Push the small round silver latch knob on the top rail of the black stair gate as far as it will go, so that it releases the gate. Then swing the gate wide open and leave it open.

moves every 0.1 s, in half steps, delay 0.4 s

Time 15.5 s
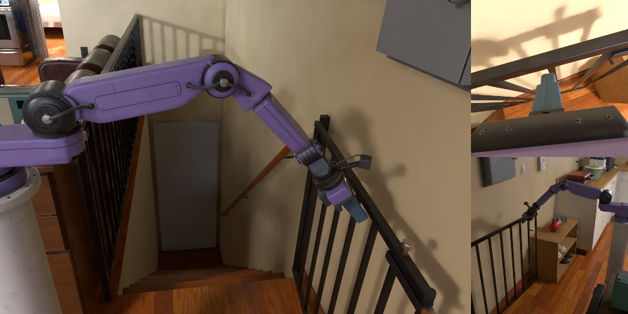C528 R581633424567574497495500400000e493546413

R419450481501514514540
R419448479501514514540
R433458482502512512540
R448470486502508510514
R470484491500506506500
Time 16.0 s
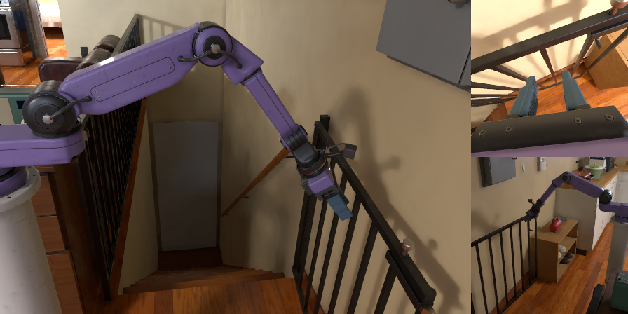C528 R564623421560580492486501401052e487527414

hold
R498500500500500502500
hold
hold
hold
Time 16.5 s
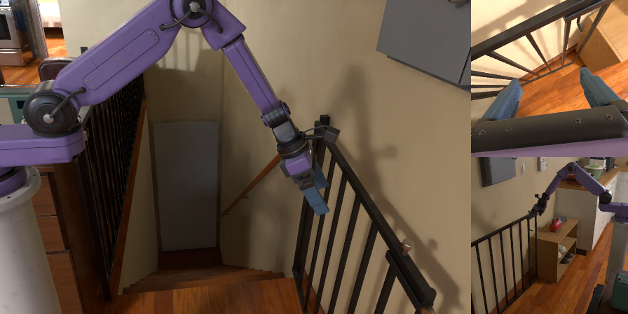C528 R553616418554583489479500402094e480516413

hold
hold
hold
hold
hold
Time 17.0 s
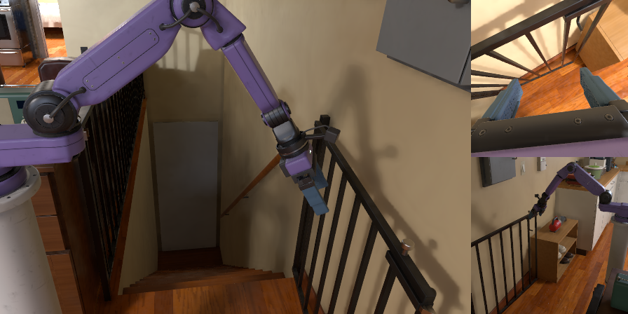C528 R553616418553584489479500402094e480516413

hold
hold
hold
hold
hold
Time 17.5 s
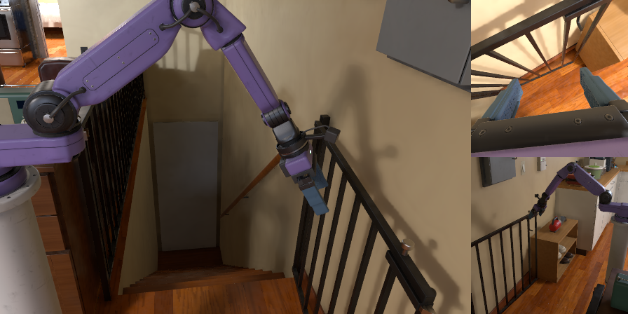C528 R553616418553584489479500402094e480516413

done
